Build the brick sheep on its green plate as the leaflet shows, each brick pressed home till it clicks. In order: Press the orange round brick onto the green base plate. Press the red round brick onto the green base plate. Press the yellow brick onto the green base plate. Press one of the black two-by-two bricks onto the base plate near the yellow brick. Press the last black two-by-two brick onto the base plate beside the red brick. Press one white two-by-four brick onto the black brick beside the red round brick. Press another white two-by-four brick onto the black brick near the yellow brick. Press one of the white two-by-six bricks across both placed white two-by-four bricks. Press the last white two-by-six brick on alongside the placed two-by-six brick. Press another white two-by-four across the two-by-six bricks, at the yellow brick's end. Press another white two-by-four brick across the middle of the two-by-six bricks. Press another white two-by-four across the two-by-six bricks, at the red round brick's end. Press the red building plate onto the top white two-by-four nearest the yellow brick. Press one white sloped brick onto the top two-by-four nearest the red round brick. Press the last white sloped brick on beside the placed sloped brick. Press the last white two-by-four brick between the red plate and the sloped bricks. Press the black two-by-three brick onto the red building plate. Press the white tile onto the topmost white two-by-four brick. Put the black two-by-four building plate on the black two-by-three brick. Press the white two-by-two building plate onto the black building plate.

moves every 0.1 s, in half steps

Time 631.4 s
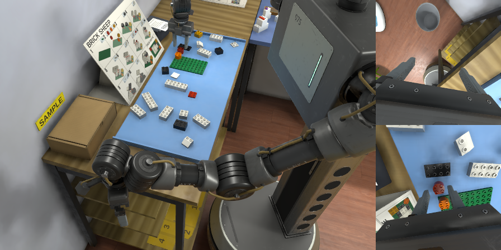C548 R499721573500600500596500471045e548614575 L462706357500600500481500598110e536673360

hold
hold
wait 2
R499512497
R500526496
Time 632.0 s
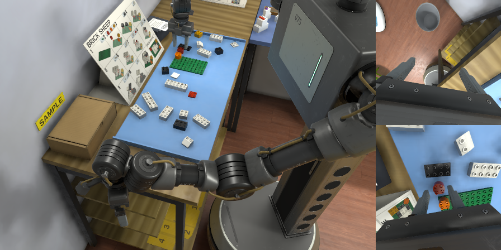C548 R499722573500600500596500471045e547614575 L462706357500600500481500598110e536673360

R502530496501502498500
R501524498
R500514500500500500500
R500508500
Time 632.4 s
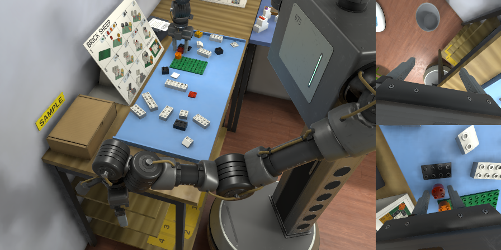C548 R499727573500600500596500471045e544616574 L462706357500600500481500598110e536673360

hold
hold
hold
R500500500500500500460
R500500500500500500460
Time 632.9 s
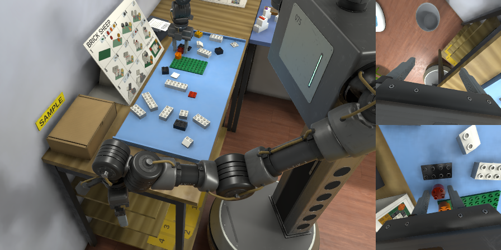C548 R499727573500600500596500471045e544616573 L462706357500600500481500598110e536673360

R500500500500500500460
R501500498500500500465
hold
hold
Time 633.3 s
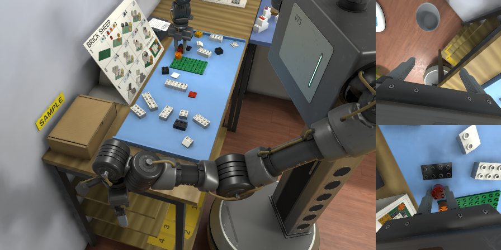C548 R499727573500600500596500471030e544616573 L462706357500600500481500598110e536673360

R500492500
R500480500
R501466498
R504454495
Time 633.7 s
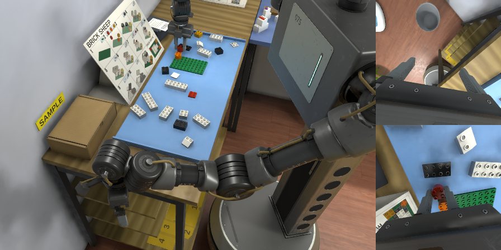C548 R499723573500600500596500471030e546615574 L462706357500600500481500598110e536673360

R512456484
R521468465
R534482445
R548490425
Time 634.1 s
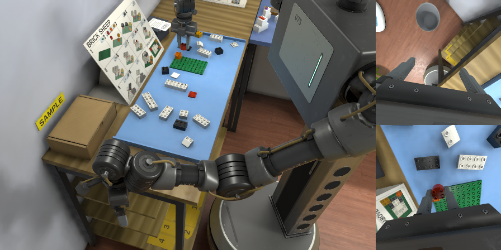C548 R504717565500600500596500471030e552613577 L462706357500600500481500598110e536673360

R557494412
R560496405498502499500
R560498405
R558500408
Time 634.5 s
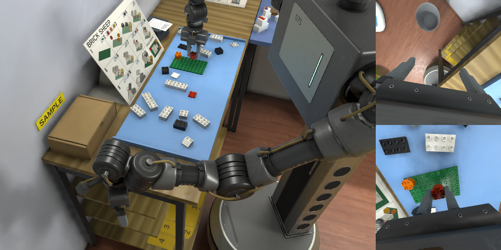C548 R515717546500600500595500470030e555613578 L462706356500600500481500598110e536673360

R550510422
R537526440
R524534463
R510532483
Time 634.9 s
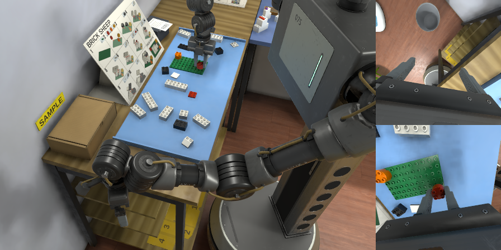C548 R522721536500600500595500470030e551615576 L462706356500600500481500598110e536673360

R504522497
hold
R500502500
hold
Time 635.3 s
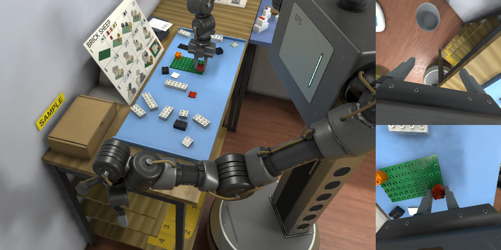C548 R522723536500600500595500470030e550616576 L462706357500600500481500598110e536673360

hold
R500502500
R500506500
R500510500
